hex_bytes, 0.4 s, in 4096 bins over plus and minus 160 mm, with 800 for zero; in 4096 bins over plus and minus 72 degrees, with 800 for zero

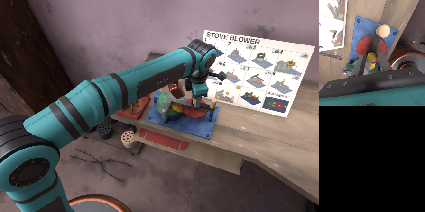R 99 662 560, 0 100 0, 14 0 -99, 40. Camera 1583, -6 77 63, 100 7 0

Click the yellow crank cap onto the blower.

7FE8084BE800800800A39
